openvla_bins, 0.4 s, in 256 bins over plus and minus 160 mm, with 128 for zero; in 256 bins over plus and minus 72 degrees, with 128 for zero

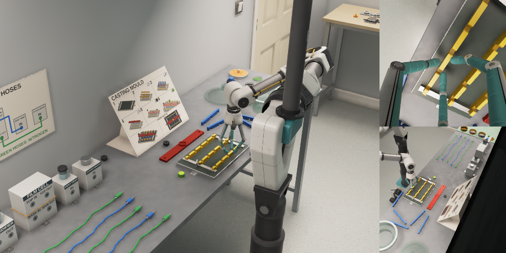R 189 107 2298, 0 87 50, -84 -27 47, 25, tips 0 -12 200, 19 13 199, -19 12 199. Base. Camera 1298, 0 -86 -51

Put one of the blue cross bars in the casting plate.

185 106 156 128 123 125 60 128 122 128 130 128 128 127 128 128 128 128 128
